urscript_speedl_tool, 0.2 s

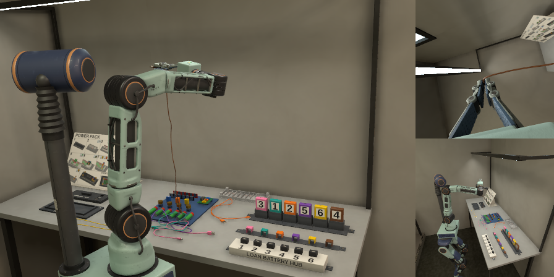R -187 127 1538, -73 -17 66, -13 99 11, 6. Base. Camera 1644, -2 26 97, 100 6 0

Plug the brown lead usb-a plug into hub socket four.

speedl(in_tool([0.000, 0.000, 0.000, 0.00, 0.00, 0.00]), a=5)
rq_move(255)
set_base([0.000, 0.000, 0.00])
